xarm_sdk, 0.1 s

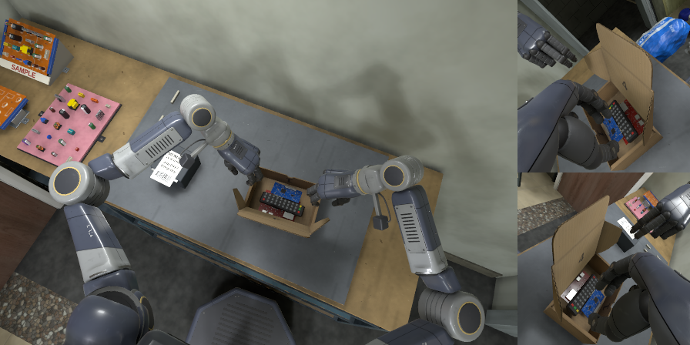R 495 -117 1118, 0 0 -100, -16 99 0, 31, tips 15 24 124, 24 70 126, 6 70 125, -10 40 65, -21 39 58. L 495 116 1118, 0 0 -100, 18 98 0, 31, tips 15 -23 124, 23 -70 126, 7 -70 125, -10 -40 66, -22 -39 59. Base. Camera 194 -28 1949, 36 12 -93, 32 -95 0
right.set_servo_cartesian([495.1, -117.2, 1117.7, 179.9, -0.2, -170.5])
right.set_gripper_position(276)
right.move_thumb(15.0, 23.7, 124.1)
right.move_index(23.5, 70.2, 125.5)
right.move_middle(6.0, 69.7, 124.9)
right.move_ring(-9.9, 40.1, 64.9)
right.move_little(-21.1, 39.0, 58.4)
left.set_servo_cartesian([495.2, 115.6, 1118.2, -180.0, -0.2, 169.7])
left.set_gripper_position(276)
left.move_thumb(15.0, -23.5, 124.1)
left.move_index(23.2, -69.7, 125.8)
left.move_middle(6.6, -69.6, 125.1)
left.move_ring(-10.0, -40.4, 66.1)
left.move_little(-21.6, -39.3, 59.3)
base.move(0.0, 0.0, 0.0)

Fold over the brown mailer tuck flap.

right.set_servo_cartesian([494.1, -117.2, 1117.7, 179.9, -0.2, -170.5])
right.set_gripper_position(277)
right.move_thumb(14.8, 24.0, 124.1)
right.move_index(23.6, 70.7, 125.2)
right.move_middle(6.0, 69.0, 125.3)
right.move_ring(-9.9, 40.1, 66.1)
right.move_little(-20.7, 39.1, 58.9)
left.set_servo_cartesian([493.6, 115.7, 1118.7, -180.0, -0.1, 169.7])
left.move_thumb(14.9, -23.6, 124.1)
left.move_middle(6.5, -69.4, 125.3)
left.move_ring(-10.0, -40.3, 65.8)
left.move_little(-20.8, -38.9, 59.3)
base.move(0.0, 0.1, 0.0)
